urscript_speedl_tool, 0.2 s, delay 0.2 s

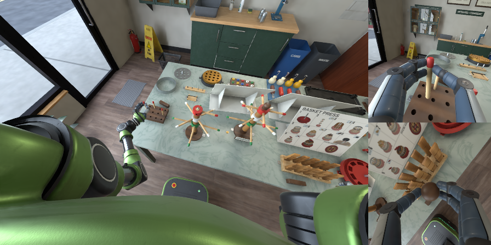R 787 685 16, 29 84 46, 41 33 -85, 28, tips 0 -23 145, 12 22 146, -12 22 146. L -303 730 581, 9 4 100, 100 -4 -8, 8, tips 0 13 144, 12 -13 146, -12 -11 146. Base. Camera 898, 0 86 50, 100 0 0

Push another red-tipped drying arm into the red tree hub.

speedl(in_tool([0.001, -0.001, 0.001, 0.00, 0.00, 0.00]), a=5) # right
rq_move(229) # right
set_thumb([0.000, 0.000, 0.000]) # right
set_index([0.000, 0.000, 0.000]) # right
set_middle([0.000, 0.000, 0.000]) # right
speedl(in_tool([0.058, 0.231, 0.148, -0.61, -0.50, -0.28]), a=5) # left
rq_move(255) # left
set_thumb([0.000, 0.000, 0.000]) # left
set_index([0.000, 0.000, 0.000]) # left
set_middle([0.000, 0.000, 0.000]) # left
set_base([0.000, 0.000, 0.00])
